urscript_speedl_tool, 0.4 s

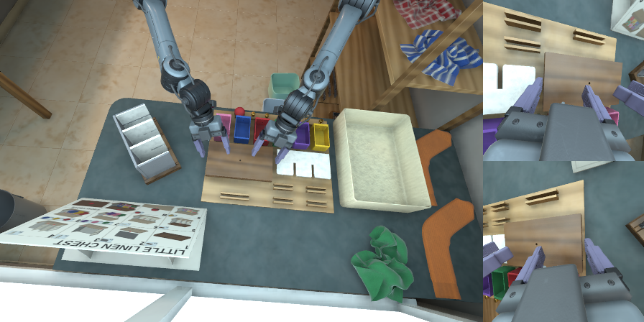R -42 715 329, 26 86 -43, -96 26 -6, 80. L 135 714 317, -32 86 -40, -95 -26 19, 80. Base. Camera 796, 6 92 38, 100 -7 0

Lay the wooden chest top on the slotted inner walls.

speedl(in_tool([-0.004, 0.002, 0.006, 0.00, 0.00, 0.00]), a=5) # right
rq_move(37) # right
speedl(in_tool([-0.004, -0.003, 0.009, 0.00, 0.00, 0.00]), a=5) # left
rq_move(38) # left
set_base([0.000, 0.000, 0.000])
